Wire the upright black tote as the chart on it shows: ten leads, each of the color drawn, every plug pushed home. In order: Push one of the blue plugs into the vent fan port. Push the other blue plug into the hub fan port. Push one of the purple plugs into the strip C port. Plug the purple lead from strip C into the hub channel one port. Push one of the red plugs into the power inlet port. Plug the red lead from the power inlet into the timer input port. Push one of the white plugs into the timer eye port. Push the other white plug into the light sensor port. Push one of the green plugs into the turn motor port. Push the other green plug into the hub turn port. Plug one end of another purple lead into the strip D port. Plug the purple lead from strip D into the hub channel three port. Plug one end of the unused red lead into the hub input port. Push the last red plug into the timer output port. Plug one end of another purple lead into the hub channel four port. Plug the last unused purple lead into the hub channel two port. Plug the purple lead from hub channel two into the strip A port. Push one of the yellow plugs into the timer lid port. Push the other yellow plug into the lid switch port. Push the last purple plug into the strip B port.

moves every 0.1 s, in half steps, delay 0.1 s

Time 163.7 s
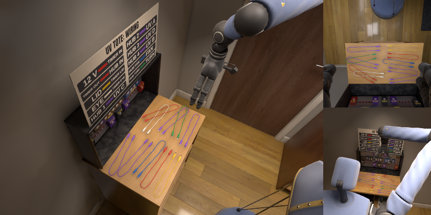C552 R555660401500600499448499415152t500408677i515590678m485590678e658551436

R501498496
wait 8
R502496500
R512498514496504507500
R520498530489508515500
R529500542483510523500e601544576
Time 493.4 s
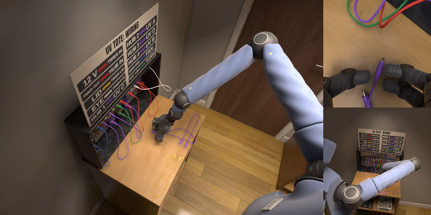C552 R508782419464593508491488599019t500478659i515519660m485520660e617632444

R499510496
R499496496500500500500
hold
R500498498m500500501
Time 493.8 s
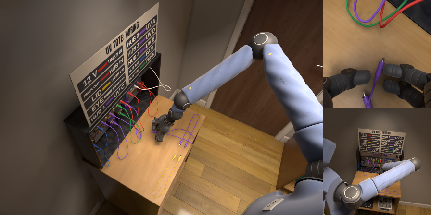C552 R508782418464593508492488599019t500479658i515519660m485520660e617632444

R501498498
hold
hold
Rt500505500i500495500m500495500
hold
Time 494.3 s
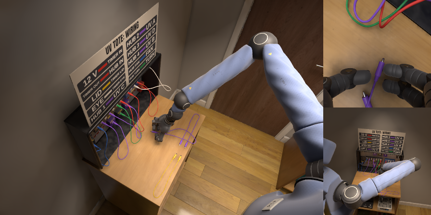C552 R508782419464593508492488599019t500479659i515519660m485520660e617632444

Rt500505500i500495500
Rt500504500i500495500m500496500
Rt500503500i500495500m500496501
Rt500503500i500499500m500496501
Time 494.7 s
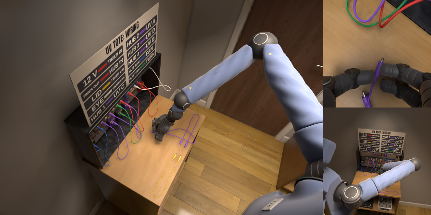C552 R508782419464593508492488599007t500485659i515513660m485515659e617632444

Rt500504500i500502500m500496501
Rt500499499i500502500m500495500
Rm500495500
Rt500497500m500495500
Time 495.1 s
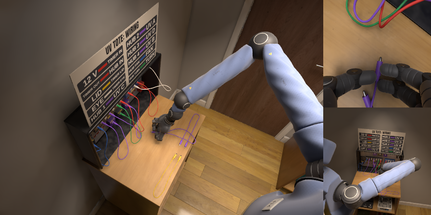C552 R508782419464593508492488599003t500487658i515514660m485510659e617632444

Rm500496501
Rm500496501
Rm500496501
Rt500503499i500498499m500499500
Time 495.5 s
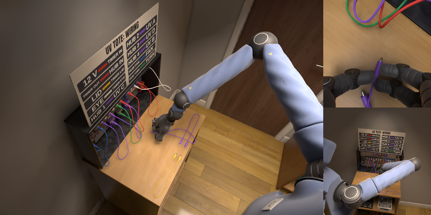C552 R508782419464593508492488599003t500484659i515514660m485506659e617632444

R499498496t500507496i500495497m500498498
Rt500511494i500492496m500495496
Ri500492497m500494496
Rt500505498i500497500m500496499
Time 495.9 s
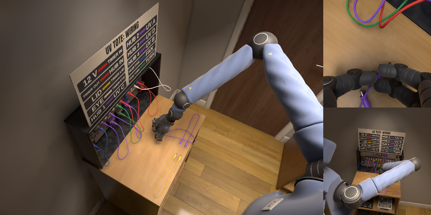C552 R508782418464593508492488599000t500489657i515508657m485505658e617632444

Rt500503499i500501502m500497500
hold
Ri500501501m500496499
R500496498t500504498
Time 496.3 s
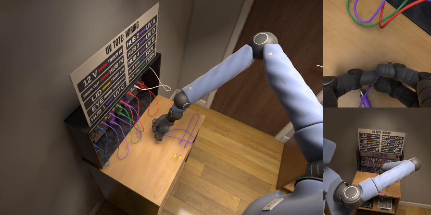C552 R508782418464593508492488599000t500489658i515507658m485505659e617632444

R500490498
R501480496
R501468496
R499460496
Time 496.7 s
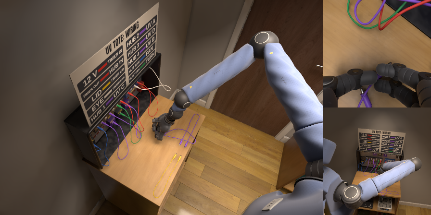C552 R508779418464593508492488599000t500489658i515507658m485505660e618631444

R500454498
R500456498
R500474498
hold
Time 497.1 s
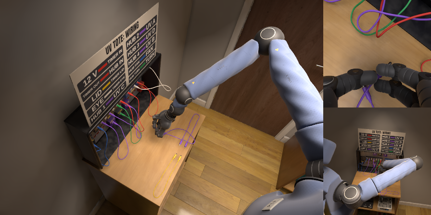C552 R508771418463593508492488599000t500489658i515507658m485505660e620626443

R500498498
hold
R501490496
R498470490
